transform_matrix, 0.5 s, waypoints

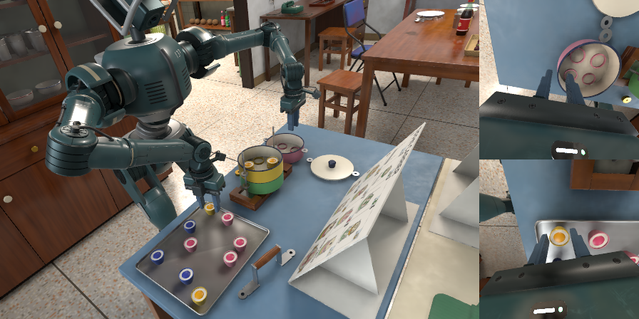R 360 -144 32, 0 0 -100, 97 25 0, 42. L 391 316 90, 0 -1 -100, 1 -100 1, 27. Base. Camera 899 -582 667, -55 61 -57, 79 61 -11
right matrix: -0.255 0.967 0.000 0.360 0.967 0.255 -0.001 -0.144 -0.001 -0.001 -1.000 0.032; gripper: 0.042
left matrix: 1.000 0.013 -0.001 0.391 0.013 -1.000 -0.007 0.316 -0.001 0.007 -1.000 0.090; gripper: 0.027
base: 0.000 0.000 0.000

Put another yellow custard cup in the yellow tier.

right matrix: -0.254 0.967 0.001 0.360 0.967 0.254 0.000 -0.144 0.000 0.001 -1.000 0.042; gripper: 0.031
left matrix: 1.000 0.004 0.001 0.392 0.004 -1.000 -0.008 0.316 0.001 0.008 -1.000 0.090
base: -0.001 0.000 0.000
